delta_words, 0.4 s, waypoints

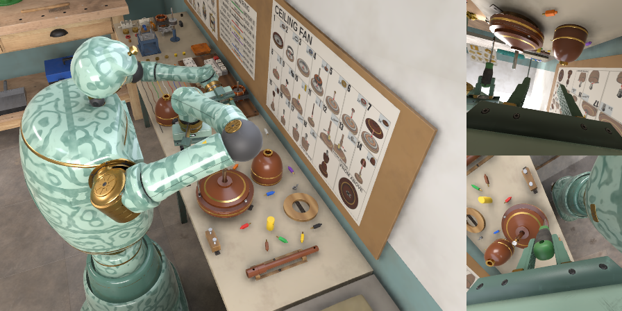R -122 865 886, 2 100 -3, -99 2 -16, 31. L -18 920 1149, 43 30 -85, 89 0 45, 55. Base. Camera 1103, 0 70 72, 100 1 0

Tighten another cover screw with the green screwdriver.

R left 2 tipnear 1 ccw 50 tipleft 2 close 9 L right 0 B500500500
